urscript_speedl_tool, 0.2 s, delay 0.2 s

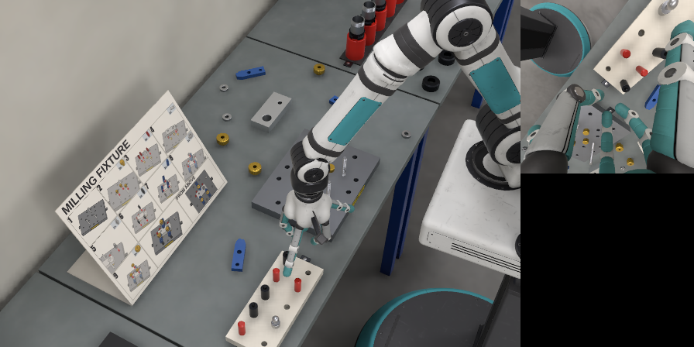R 72 1367 988, 0 100 1, -75 -1 66, 27, tips 0 -21 147, 112 -36 130, 12 18 147, -13 17 146, -112 -37 130. Base. Camera 1497, -2 76 65, 100 2 0

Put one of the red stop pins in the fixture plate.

speedl(in_tool([0.116, -0.047, 0.145, 0.01, -0.01, -0.26]), a=5)
rq_move(211)
set_thumb([0.000, 0.000, 0.000])
set_index([0.000, 0.000, 0.000])
set_middle([0.000, 0.000, 0.000])
set_ring([0.000, 0.000, 0.000])
set_little([0.000, 0.000, 0.000])
set_base([0.000, 0.000, 0.00])
